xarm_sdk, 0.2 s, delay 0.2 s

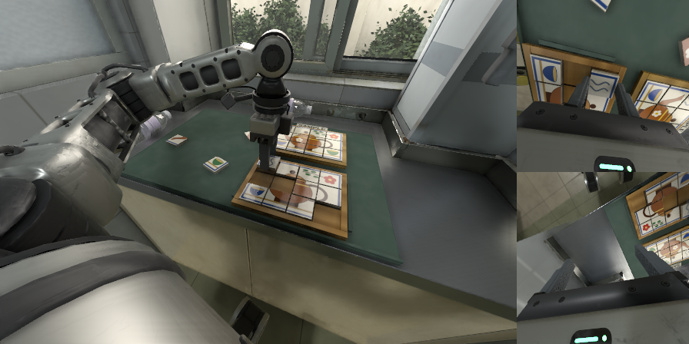R 399 -99 261, 0 0 -100, 0 100 0, 110. L 398 215 45, 0 0 -100, 97 24 0, 46. Base. Head 34 42. Camera 109 47 299, 61 42 -67, 56 -83 0
right.set_servo_cartesian([399.0, -99.5, 260.8, 180.0, -0.1, 180.0])
right.set_gripper_position(850)
left.set_servo_cartesian([398.2, 215.5, 45.5, 179.8, 0.0, 104.0])
left.set_gripper_position(357)
base.move(0.0, 0.0, 0.0)
head.move(34.4, 42.0)

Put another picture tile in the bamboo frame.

right.set_servo_cartesian([399.0, -99.5, 260.9, 180.0, -0.1, 180.0])
left.set_servo_cartesian([397.2, 216.3, 36.4, 179.8, 0.0, 104.0])
left.set_gripper_position(311)
base.move(-0.1, 0.0, 0.0)
head.move(34.3, 42.0)
